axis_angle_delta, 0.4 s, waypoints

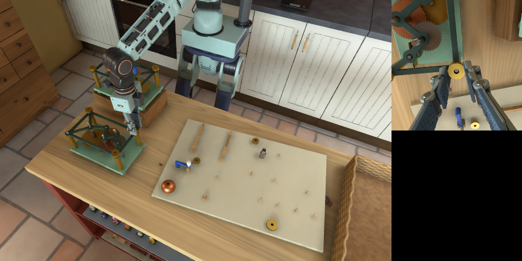R 645 -12 958, 0 1 -100, -99 -16 0, 25. Base. Camera 1120 446 1703, -58 -26 -77, -43 90 1

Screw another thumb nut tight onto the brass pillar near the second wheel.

rotation: 0.00 0.00 -1.00 1.0; gripper: 3.6
base: 0.0 0.0 0.0
